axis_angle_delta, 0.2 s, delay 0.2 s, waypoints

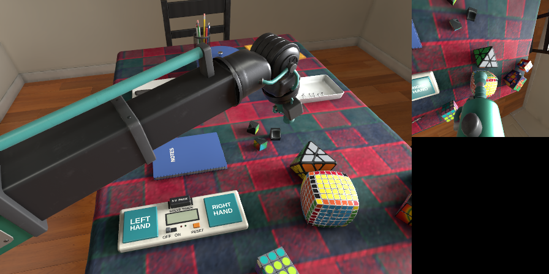R 361 -771 951, 17 -39 -90, 18 -89 42, 40. Camera -63 -513 1336, 72 -11 -68, -18 -98 -3

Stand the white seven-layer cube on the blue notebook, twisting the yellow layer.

position: -5.1 -2.7 -1.1; rotation: 0.90 0.43 -0.02 12.4
